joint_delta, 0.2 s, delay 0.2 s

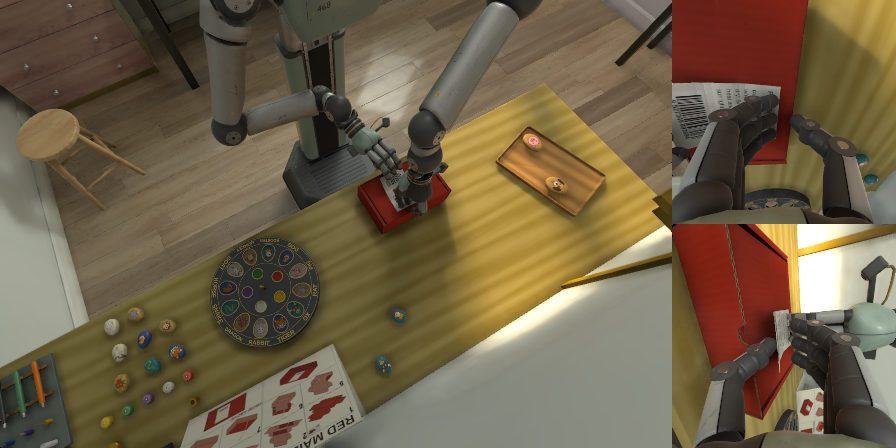R joints 12 30 -87 120 71 -33 9, 442 -23 108, 91 24 -34, 36 -1 93, 17, tips 0 -18 145, 23 15 147, 0 17 146, -23 15 146. L joints 98 -1 -124 79 -57 9 -7, 560 -23 95, 10 0 -100, 100 1 10, 14, tips 0 16 145, 23 -15 147, 0 -15 147, -23 -15 147. Torso joints 772. Base. Camera 799 -362 976, -31 13 -94, 48 88 -4

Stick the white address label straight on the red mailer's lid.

R482500519505487506493501t500500500i500500500m500500500r500500500 L493500496499505494500507t500500500i500492503m500494503r500498501 T499 B500500500
